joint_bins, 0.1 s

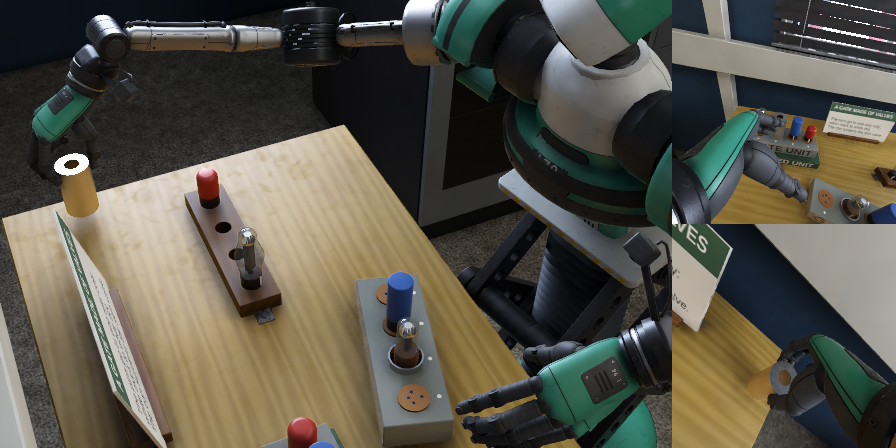R joints 65 56 -30 60 62 -69 -6, 628 -526 102, 0 1 -100, 100 -7 0, 46, tips 15 12 124, 24 72 125, 6 73 125, -9 41 58, -21 40 53. L joints 25 41 22 128 72 -87 50, 466 254 259, 20 -71 -68, -98 -18 -10, 96, tips 15 12 123, 21 -106 124, 4 -106 125, -13 -107 122, -28 -104 102. Torso joints 231. Base. Camera 974 650 1080, -43 -58 -69, -81 59 0

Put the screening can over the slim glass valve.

132 128 129 138 131 118 127 81 128 128 128 128 128 128 128 128 128 128 129 127 128 128 127 128 128 128 128 128 128 128 255 128 128 128 128 128 128 128 128 128 128 128 128 128 128 128 128 128 128 128
